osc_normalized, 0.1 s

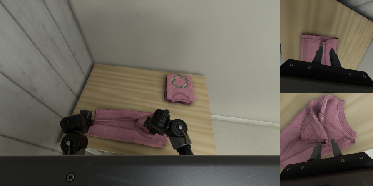R 343 -71 65, 8 8 -99, -46 -88 -11, 32. L 389 282 102, 42 3 -91, 90 -18 41, 24. Base. Head 0 58. Camera 119 1 826, 53 0 -85, 0 -100 0

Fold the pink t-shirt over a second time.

[0.022, -0.006, 0.002, -0.033, 0.028, 0.061, 0.42, 0.000, 0.000, 0.000, 0.000, 0.000, 0.000, 0.57, 0.000, 0.000, 0.000, 0.000, 0.000]
